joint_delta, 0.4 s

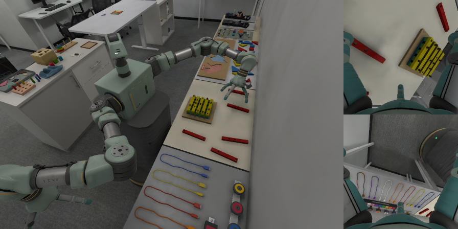R joints 105 24 66 111 26 126 -94, 165 -586 197, 0 0 -100, 0 100 0, 142, tips 0 -108 127, 96 55 129, -96 55 129. L joints 108 50 -114 67 -80 104 -124, 542 332 118, -11 -46 -88, -19 -86 47, 142, tips 0 101 134, 87 -51 134, -88 -51 134. Torso joints 250. Base. Camera 621 -488 838, -36 55 -75, 87 49 -5

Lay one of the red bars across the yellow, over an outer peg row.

R500500500500500500500500t500499499i500500500m500500500 L442451518327528486517500t500500500i500500500m500500500 B500500500
